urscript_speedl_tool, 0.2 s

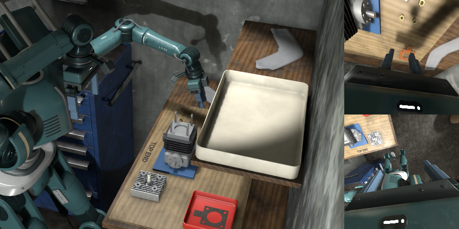R -209 713 1006, 0 100 0, -29 0 -96, 110. L 155 1078 1541, 29 95 -9, 26 1 97, 40. Base. Camera 1240, 2 60 80, 100 -3 0

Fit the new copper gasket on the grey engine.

speedl(in_tool([0.000, 0.000, 0.000, 0.00, 0.00, 0.00]), a=5) # right
rq_move(0) # right
speedl(in_tool([-0.106, 0.104, 0.172, 0.00, 0.00, 0.00]), a=5) # left
rq_move(162) # left
set_base([0.000, 0.000, 0.00])
